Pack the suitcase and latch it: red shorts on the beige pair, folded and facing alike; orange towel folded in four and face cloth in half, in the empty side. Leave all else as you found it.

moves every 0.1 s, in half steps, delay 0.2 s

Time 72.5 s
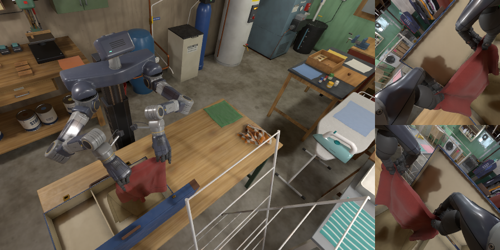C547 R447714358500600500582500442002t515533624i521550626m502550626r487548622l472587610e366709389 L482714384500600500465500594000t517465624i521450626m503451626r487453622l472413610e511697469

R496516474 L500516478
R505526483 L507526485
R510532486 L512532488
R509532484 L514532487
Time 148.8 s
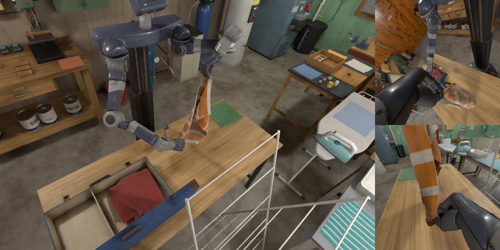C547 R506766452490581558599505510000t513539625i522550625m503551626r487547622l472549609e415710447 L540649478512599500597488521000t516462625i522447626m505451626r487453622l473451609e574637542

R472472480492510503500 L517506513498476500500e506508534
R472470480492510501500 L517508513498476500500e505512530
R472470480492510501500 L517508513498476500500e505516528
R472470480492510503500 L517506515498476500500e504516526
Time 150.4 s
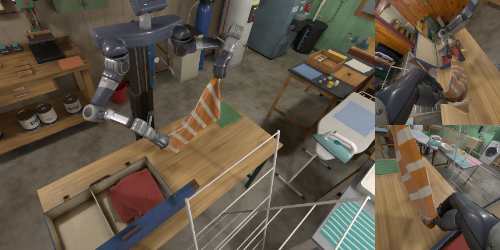C547 R483740433500593538596510475000t512540624i522549625m501550626r487547622l472549609e389705450 L557658489508600503556493582000t516462625i522447626m505451626r487453622l473451609e576645571

R479462485492510503500 L512516510498476502500
R479462485490510502500 L512516508498476502500e495516521
R480462487490510502500 L510516509498476500500e497522517
R480462487492510503500 L510516510498476500500
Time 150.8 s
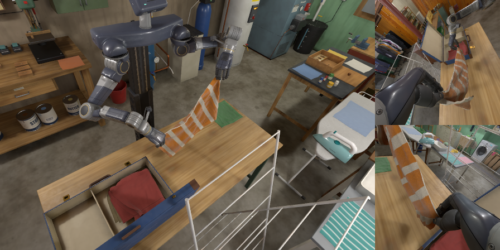C547 R479731429501595532594510467000t512540624i522549625m501550626r487547622l472549609e385703450 L559661491506600503540495591000t516462625i522447626m505451626r487453622l473451609e575646578

R479460485492512501500 L510516510498476500500
R482460487492512501500e486480490 L510518509500476500500
R484460491492510503500e487476486 L507518505500476500500
R484458491492510501500e491476485 L505520503498476500500
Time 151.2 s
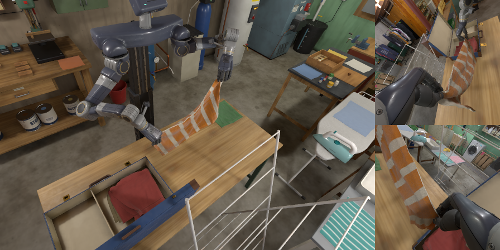C547 R475723425502597525590509458000t512540624i522549625m501550626r487547622l472549609e382700449 L562665492505600503523496597000t516462624i522447626m505451626r487453622l473451609e574650583

R486458490492510501500e487470482 L503520504498476500500
R486458490492512503500e486466480 L505520505498476500500
R486456490492512503500e491470483 L505520505498476500500
R486458492492510501500e494474487 L505520505498476500500
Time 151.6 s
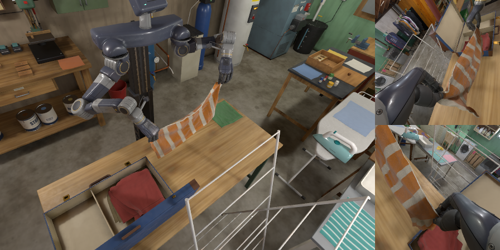C547 R472714423502598519587507450000t512541624i522549625m501550626r487547622l472549609e379694446 L564670493504600503504497600000t516462624i522447626m505451626r487453622l473451609e572651587

R486458492492510501500 L505520505498476500500
R486458492492510501500 L503522504498476500500
R491456493492510501500 L500522502498476500500
R491456495492512503500 L498522498498476500500
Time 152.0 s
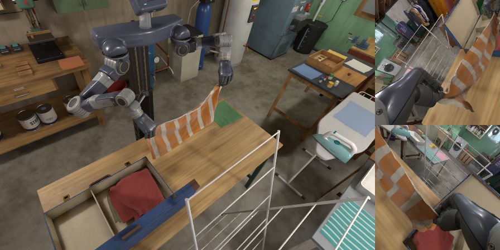C547 R469706421502599514583506444000t512541624i522549625m501550626r487547622l472549609e377688443 L565674493503600502488498599000t515461624i522447626m505451626r487453622l473451609e570651590

R493456497492512503500 L498522498498476502500
R493456497492510501500 L498522500498476500500e498492502
R491456495492510501500 L498522500498476500500e500492500
R491454495492510501500 L498522500498476500500e502494498
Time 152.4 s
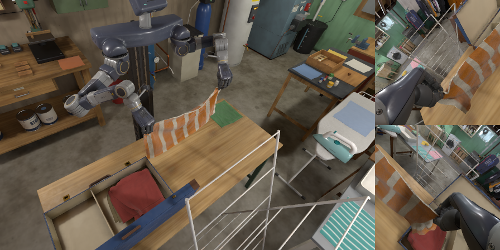C547 R468695419501600507577503436000t512541624i522549625m501550626r487547622l472549609e378682439 L565680493501600501468499595000t515461624i522447626m505451626r487453622l473451609e570652591

R493456497492510501500 L498522500498478500500
R494472499494508503500 L498514500498484500500
hold
R498498502
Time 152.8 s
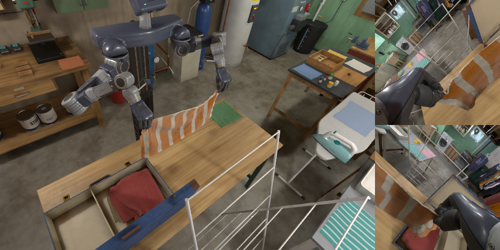C547 R466686417501600501572500430000t512541624i522549625m501551626r487547622l472549609e378675435 L565685492500600500452500588000t515461624i522448626m505451626r487453622l473451609e570650591

hold
hold
hold
hold
